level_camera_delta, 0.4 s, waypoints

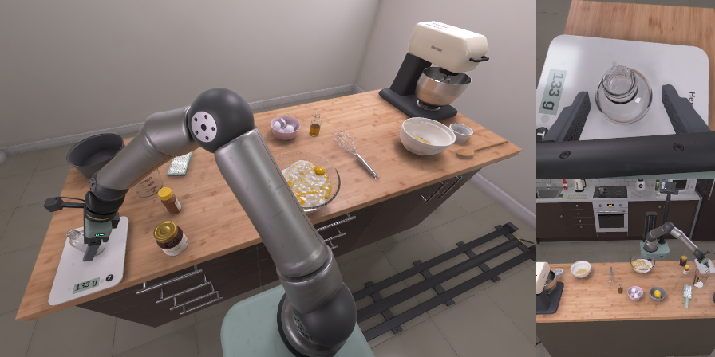R -498 554 240, -55 76 -33, -51 0 86, 76. Base. Camera 612, 0 76 65, 100 0 0

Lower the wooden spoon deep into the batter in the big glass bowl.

R602397544508510482500
